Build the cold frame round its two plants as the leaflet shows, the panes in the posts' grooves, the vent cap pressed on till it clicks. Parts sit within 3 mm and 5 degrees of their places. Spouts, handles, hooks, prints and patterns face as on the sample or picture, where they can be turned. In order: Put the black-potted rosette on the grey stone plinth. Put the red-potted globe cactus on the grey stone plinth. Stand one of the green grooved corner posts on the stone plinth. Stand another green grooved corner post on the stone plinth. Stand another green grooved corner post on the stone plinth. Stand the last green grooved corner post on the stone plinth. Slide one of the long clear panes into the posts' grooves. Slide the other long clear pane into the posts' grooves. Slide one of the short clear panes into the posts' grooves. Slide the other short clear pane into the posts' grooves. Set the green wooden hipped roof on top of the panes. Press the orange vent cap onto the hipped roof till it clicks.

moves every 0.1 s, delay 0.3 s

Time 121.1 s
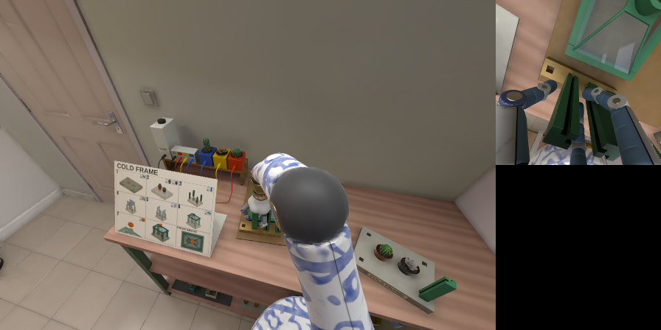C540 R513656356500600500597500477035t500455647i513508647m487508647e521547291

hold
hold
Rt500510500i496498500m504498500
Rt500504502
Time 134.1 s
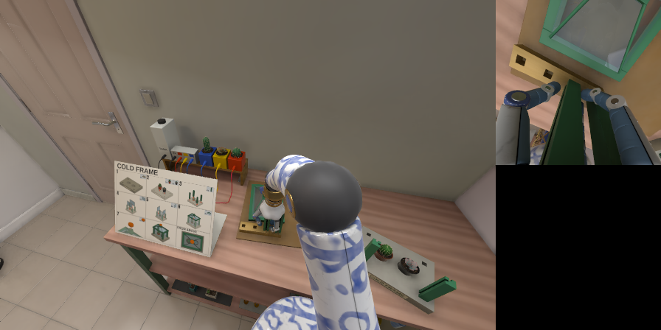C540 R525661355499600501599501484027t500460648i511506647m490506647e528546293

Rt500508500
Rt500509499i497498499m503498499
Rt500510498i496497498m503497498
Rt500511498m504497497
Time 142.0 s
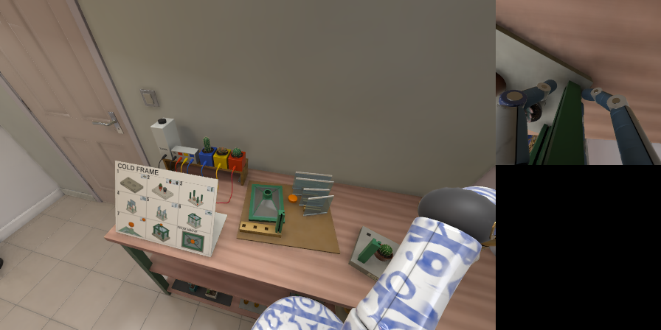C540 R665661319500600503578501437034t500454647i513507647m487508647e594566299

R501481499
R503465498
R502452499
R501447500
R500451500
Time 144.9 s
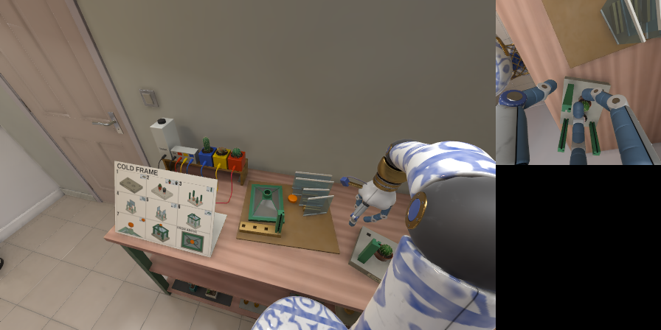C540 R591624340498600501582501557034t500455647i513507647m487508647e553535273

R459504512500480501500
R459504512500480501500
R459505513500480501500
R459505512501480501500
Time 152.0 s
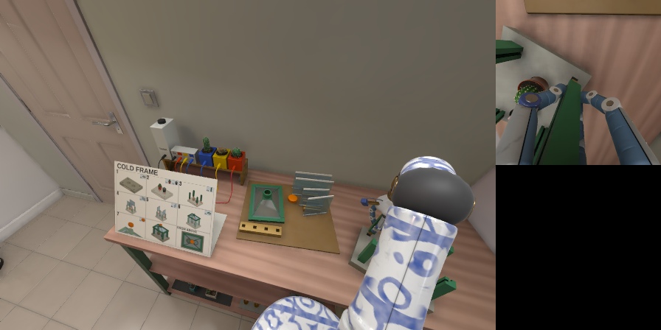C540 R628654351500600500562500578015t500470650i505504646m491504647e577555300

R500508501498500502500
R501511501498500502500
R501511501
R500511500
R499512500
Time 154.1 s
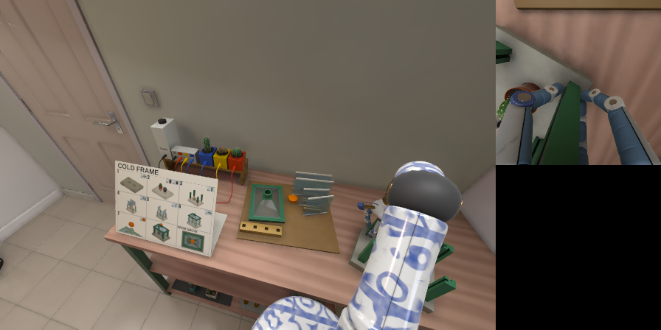C540 R629661352498600497562503578026t500462648i510507647m492510646e580560305

Rt500498499i502501499m498499500
Rt500500499
hold
hold
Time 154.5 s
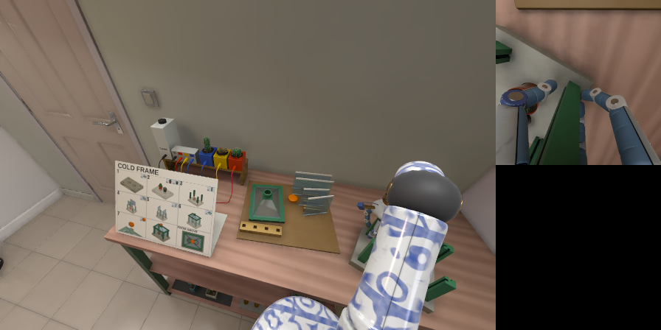C540 R629661352498600497562503578034t500454647i513508646m488508647e580560305

R501507499
R501497499
R502482501
R503467502
R502454502
R501450501
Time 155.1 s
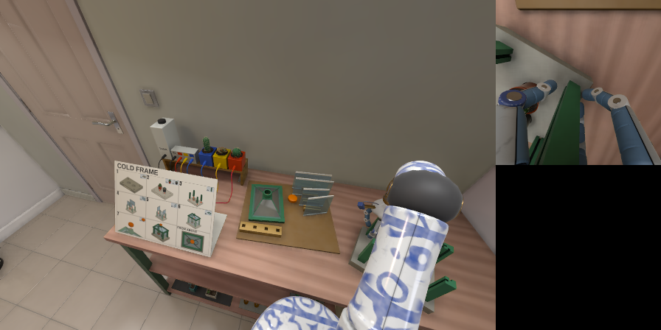C540 R628660351497600497562504578034t500455647i513508647m487508647e579559303

R500453501
R500460501
R497470504500499500500
R493477507501497500500
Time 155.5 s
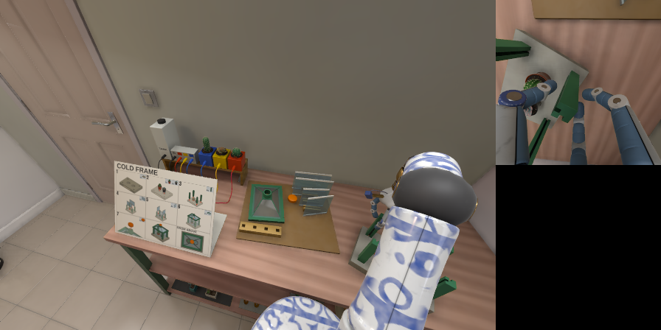C540 R629641352497600498562503578034t500455647i513508647m487508647e576554298

R488484512501496500500
R484488518502495500500
R478493524502493500500
R473497528503491499500
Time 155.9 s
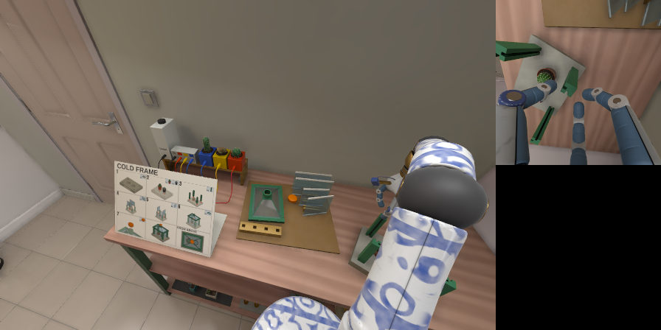C540 R627629354498600498560503580034t500455647i513508647m487508647e574552297

R468502533504490499500
R464505537504489499500
R463508539504489499500
R462509539505488499500
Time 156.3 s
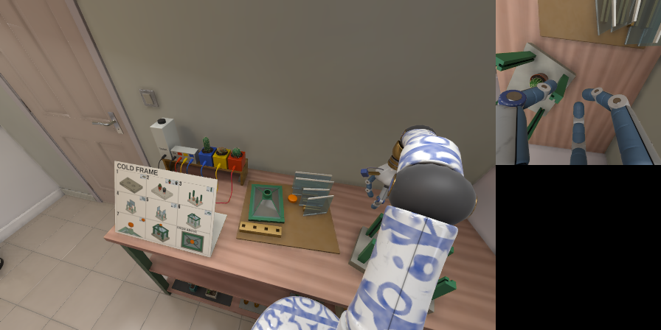C540 R619626363498600501553500585034t500455647i513508647m487508647e572552299

R462510539505488498500e484510517
R462510539504488498500
R463509539504489498500
R466508536505490498500
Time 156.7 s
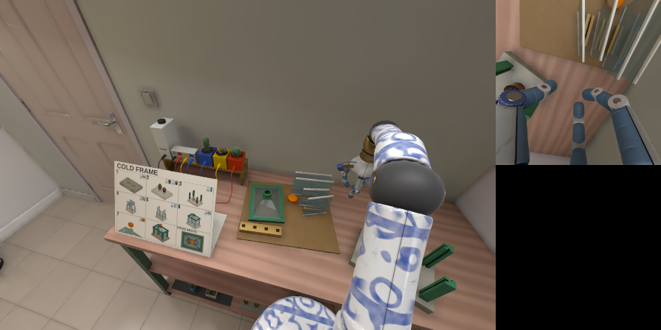C540 R602630381500600507536493593034t500455647i513508647m487508647e565556306

R471507530504491498500
R476506525503493499500
R484504518
R489503512501499500500
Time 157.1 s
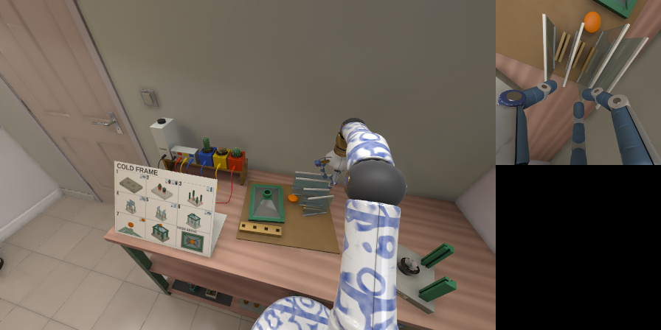C540 R589633395501599512523488597034t500455647i513508647m487508647e561561312

R494501506
hold
hold
hold
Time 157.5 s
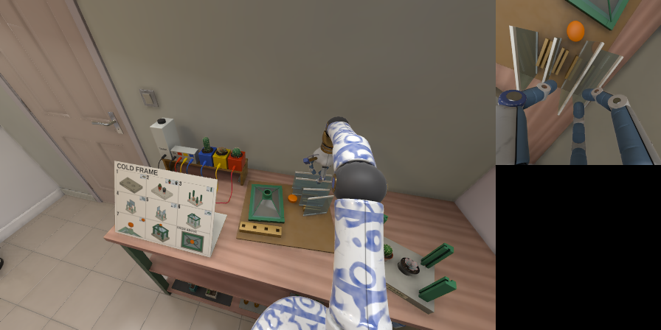C540 R581635403502599514516486598034t500455647i513508647m487508647e558566317

hold
Rt500511500i503502500m496501500
Rt500516501
Rt500516501
Rt500516500
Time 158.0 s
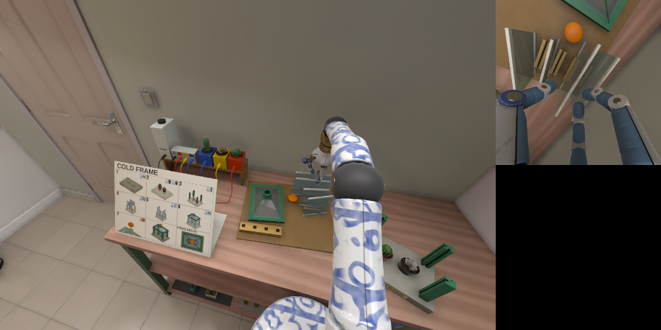C540 R581635404501599514516486598034t500455647i513508647m487508647e559566317

Rt500512499i501500500
hold
hold
hold
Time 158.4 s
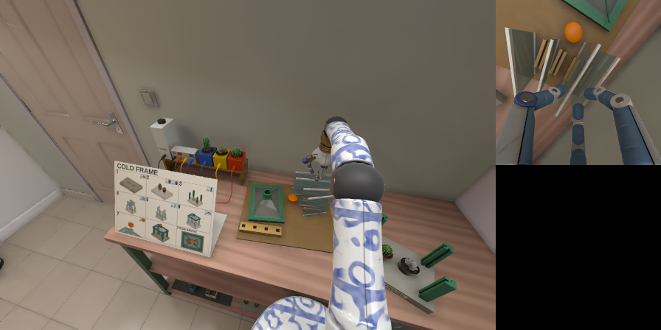C540 R581635404501599514516486598026t500475647i516510647m484509647e559566317

Rt500501500
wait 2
R500509499
R500518499500499499500
R500522499
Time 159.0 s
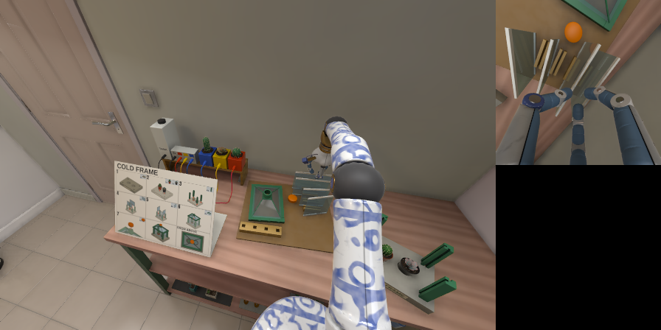C540 R581635404501599514516486598022t500481647i517510647m483509647e559566317

R500521500
R500517500
R500512500
hold
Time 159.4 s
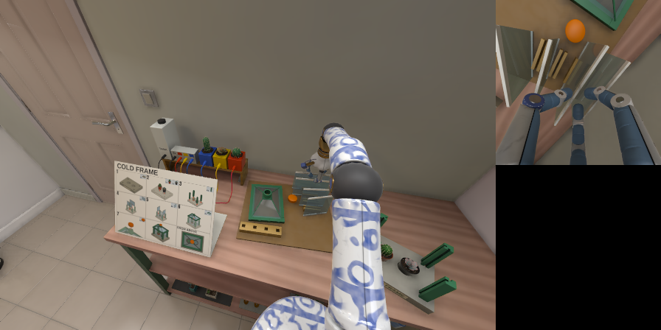C540 R581643403502599514515486598022t500481647i517510647m483509647e558567318

hold
hold
R500500500
Rt500503500i498499500m503499500
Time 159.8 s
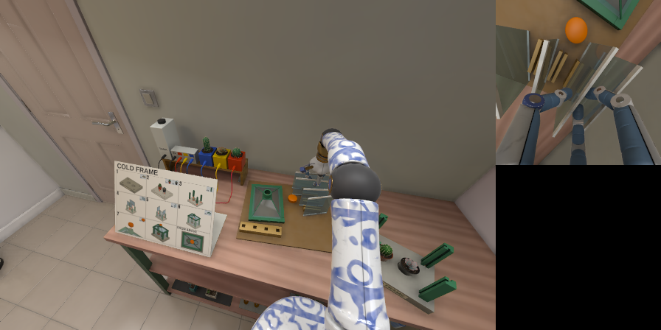C540 R581646403502599514515485598022t500481647i517510647m483509647e558568318

Rt500505500i496498500m505498500
Rt500505500
Rt500505500i496497500m505497500
Rt500505500i496497500m505497500
Rt500505500i496497500m505497500
Rt500503500i495498500m505497500
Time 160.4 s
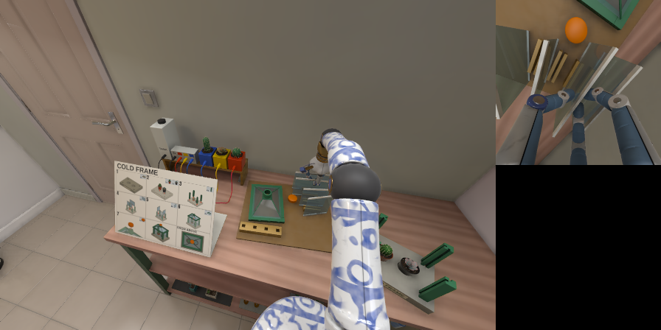C540 R581646403502599514515485598014t500486647i513508647m488508647e558568318

Rt500500499i495497499m506496499
Ri494497499
Rt500500499i494496499
Rt500508497i492495496m508494495
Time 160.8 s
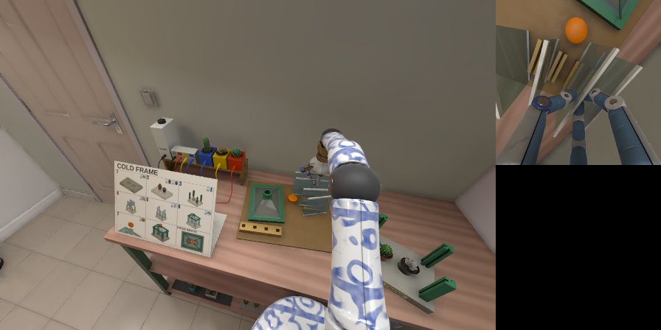C540 R581646403502599514515485598006t500488647i510506648m492506648e558568318

Rt500519490i480488484m521487483
Rt500528482i470482471m532482470
Rt500529480i468481468m534480466
R500497500m533481467
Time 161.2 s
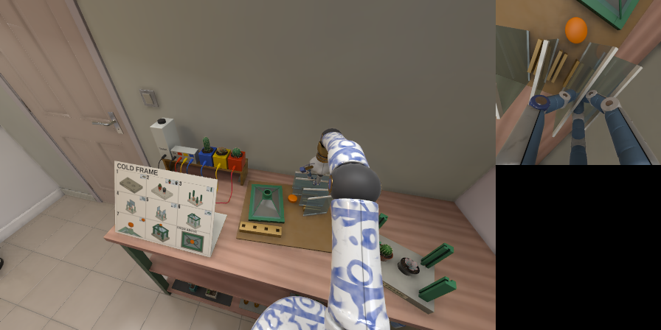C540 R581646403502599514515485598001t500489647i506504647m494504647e558568318

R500488500
R500478500i470482470
R501468499500501500500
R501462499m533480468
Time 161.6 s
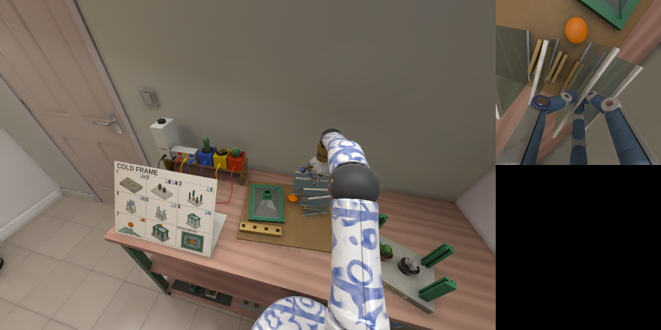C540 R581645403502599514515486598000t500490646i505504646m495504646e558568318

R502461496500503500500
R503462493500504500500
R505465490499504501500
R507468487499504501500
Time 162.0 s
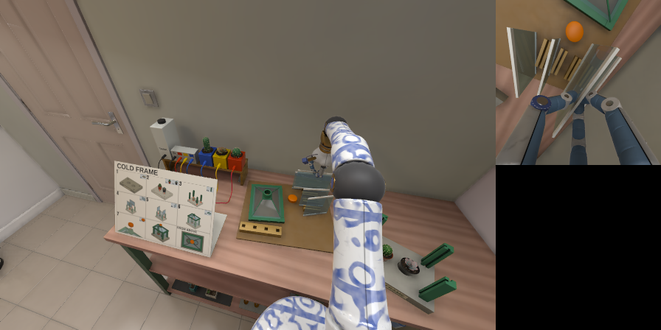C540 R581631403503599514517485597000t500490646i505504645m495503646e558565315

R509471482499505500500
R511473477499505500500
R513475473499505501500
R515477470499505501500
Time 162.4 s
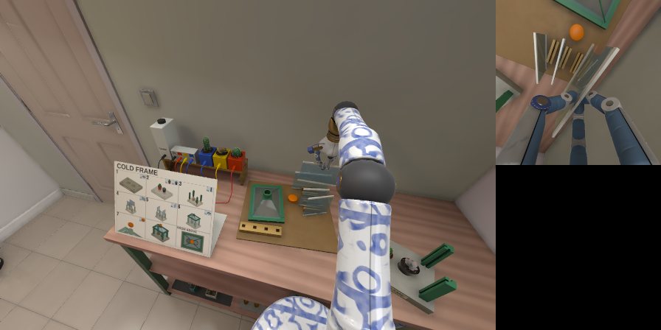C540 R584617397503599513524486596000t500490646i505504645m495503646e559560311

R516481467499505500500
R517484464499505500500
R519488461498506500500
R521490457498507500500
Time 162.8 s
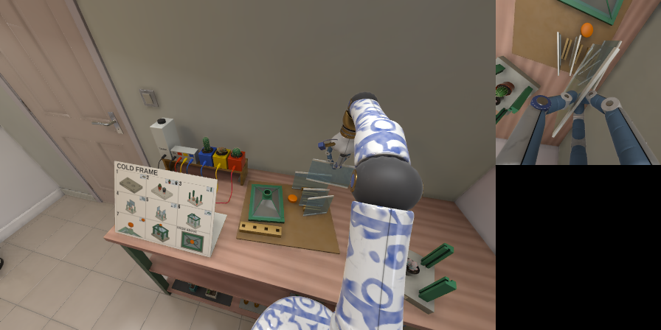C540 R590608385503599513531487594000t500490646i505504645m495503646e559551301

R522493453498507501500
R524494450498507501500
R525495449498507500500
R525496449498507500500
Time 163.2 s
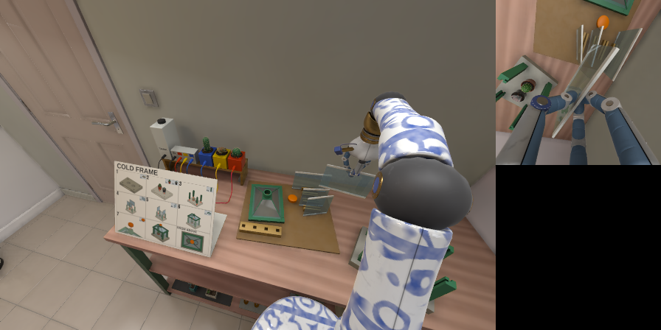C540 R597605370504599511538488592000t500490646i505504645m495503646e559544292

R524496449498507500500
R525496450499508500500
R525497449499508500500
R524498449498507500500
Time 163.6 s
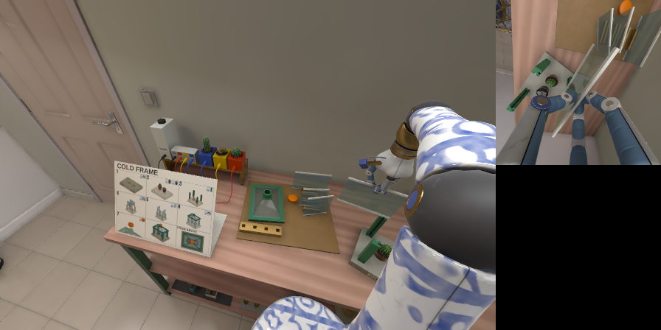C540 R608603346504600509549490587000t500490646i505504645m495503646e558536275

R523499451498507501500
R522500454498507501500
R518503461498505500500
R514505469499503500500
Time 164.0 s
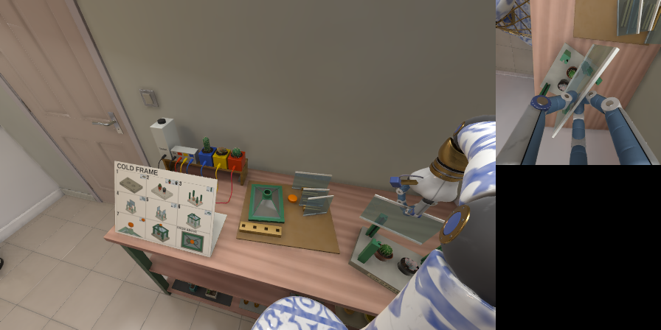C540 R618603325504600507558492581000t500490646i505504645m495503646e557534265

R509507479
R505508488499501500500
R502505496
R500501499
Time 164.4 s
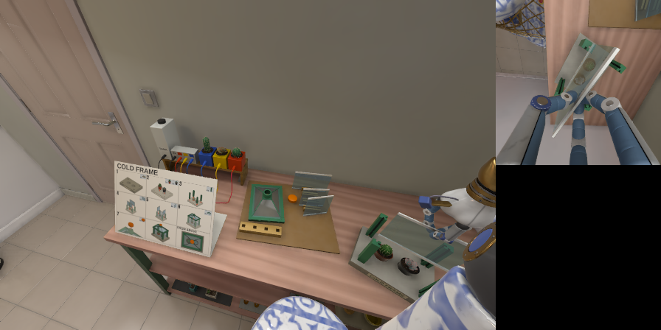C540 R624605311504600506562493578000t500490646i505504645m495503646e557533261

hold
hold
R499500500
R499502500
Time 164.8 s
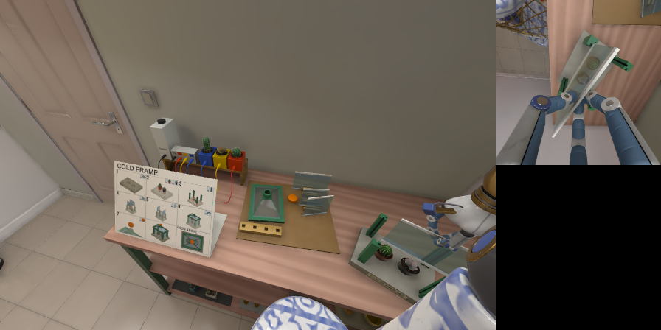C540 R625607310504600505562493578000t500490646i505504645m495503646e557533260

R500504500500500499500
R500505500
R500504500
R499504499501499500500
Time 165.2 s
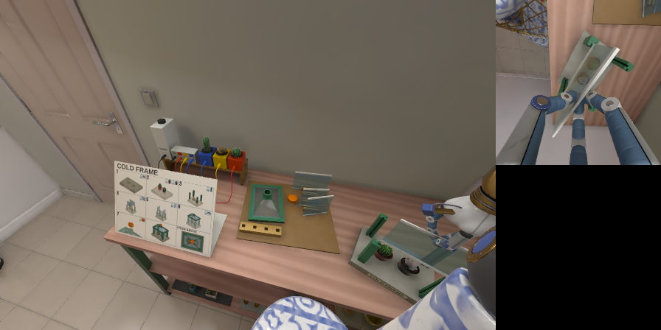C540 R625608310505600505562493578000t500490646i505504645m495503646e557533260

R500503499
R500502500
R500503500
R500504500
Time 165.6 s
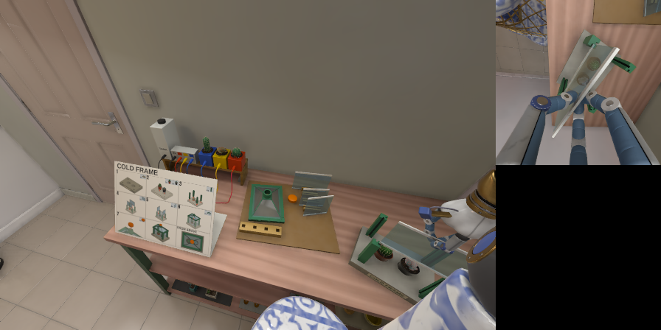C540 R625610310505600506562492578000t500490646i505504645m495503646e557533260

R500503500
R500502500
hold
hold
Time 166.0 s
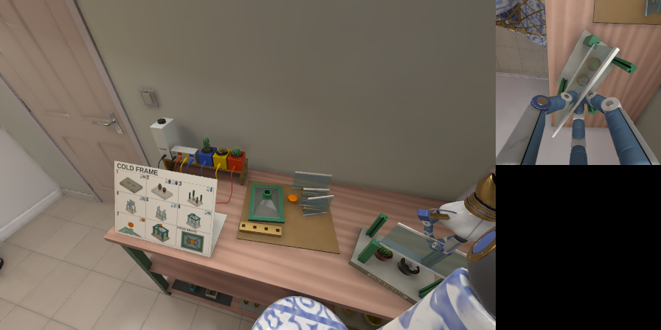C540 R625612310505600506562492578000t500490646i505504645m495503646e557533260

hold
R500507500
R500516500
R500524500
R500529500
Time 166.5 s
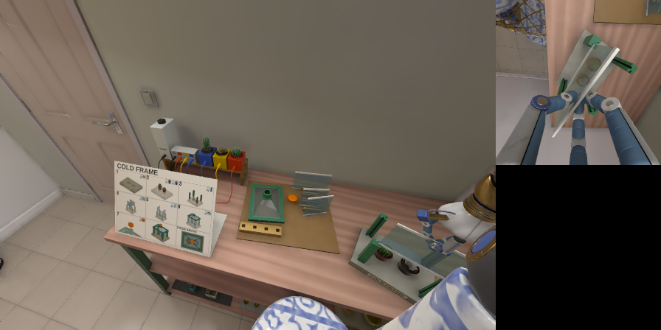C540 R625612310505600506562492578000t500490646i505504645m495503646e557533261

R500531500
R500531500
R500530499
R499529499500500500500
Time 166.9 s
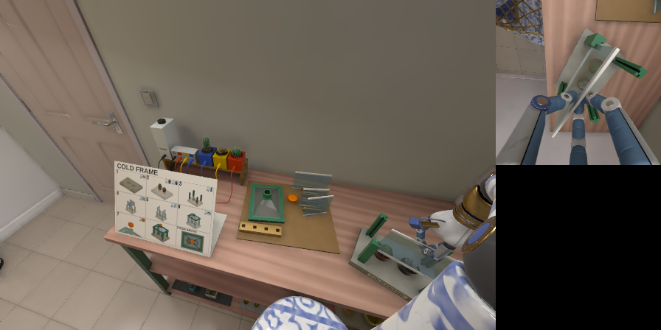C540 R625621310505600506562492578000t500490646i505504645m495503646e559533263

R499525500
R500520500
R500514500
R500509500
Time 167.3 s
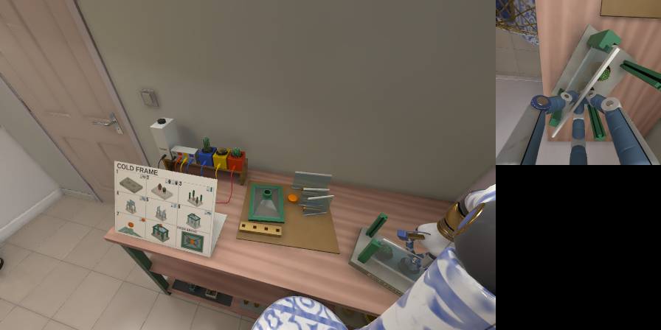C540 R625635310505600506562492578000t500490646i505504645m495503646e562535268

R500504499
hold
hold
hold
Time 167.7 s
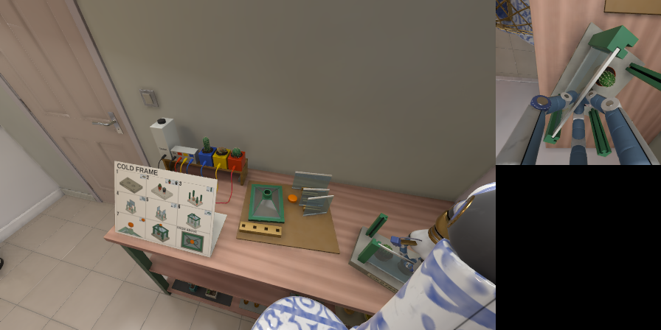C540 R625642310505600506562492578000t500490646i505504645m495503646e564536271

Rt500515492i483490487m519489486
R500499500t500501500i499500500m501500500
Rt500499500i501500500m499500500
Rt500499500i501500500m499500500
Rt500498499i501500499m499500499
Rt500498499i502500499m498500499
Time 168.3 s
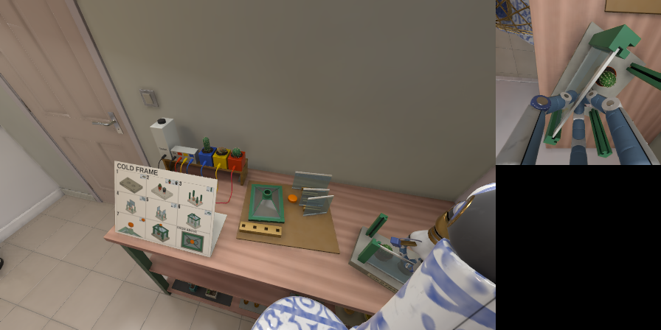C540 R625642310505600506562492578003t500488647i507505646m493505647e564536271

Rt500492500i508504500m491504500
Rt500492500i508504500m491504500
Rt500495500i508504501m492504500
Rt500500501m496502500
Rt500502500
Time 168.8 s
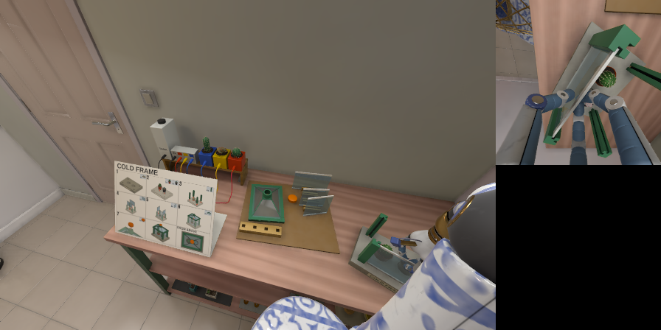C540 R625642310505600506562492578016t500481646i512508646m487507646e564536271

R500498500i498498500m502499500
R500489500t500503499i497498499m503498499
R500480501t500511495i486491492m514492492
R500478503t500502500i499499500m501500500
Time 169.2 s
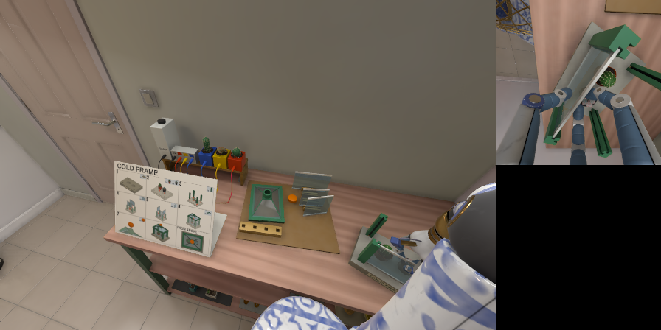C540 R625642310505600506562492578021t500481646i516510647m484509646e564536271

R501481506500499500500t500509496i489493494m511493494
R501485510499498501500t500496503i506503504m495503504
R501488515499497501500t500503499i496498498m504498498
R501492522499496501500t500495503i506504504m494504504
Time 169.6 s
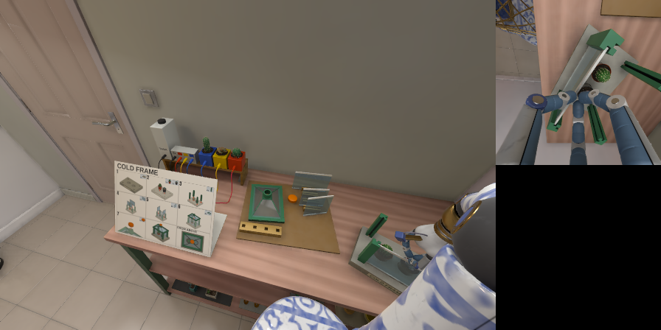C540 R625634311505600506561492579006t500487645i509505644m491505644e562535268

R501495528499496501500
R501498535498495501500
R502500542498494501500
R502501546499493501500
